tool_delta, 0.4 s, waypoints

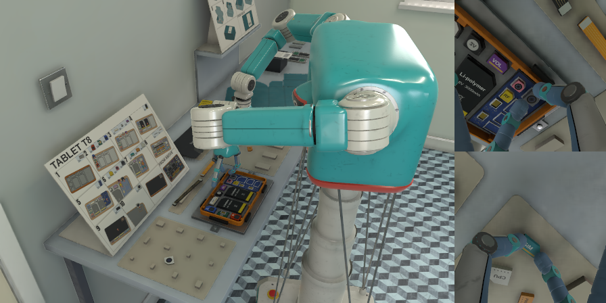R 48 822 1303, 0 100 0, 90 0 -43, 16, tips 0 -15 122, 95 0 110, 0 15 122, -95 0 109. L -12 784 1023, 1 100 0, -90 1 43, 12, tips 0 13 123, 90 0 113, 0 -12 122, -93 0 112. Base. Camera 837, -1 57 82, 100 1 0

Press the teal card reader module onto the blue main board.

R499500496500500500484t500506498i492500506m500490495r507500505 L568563492500501510503t500501500i506500495m500498500r497500497
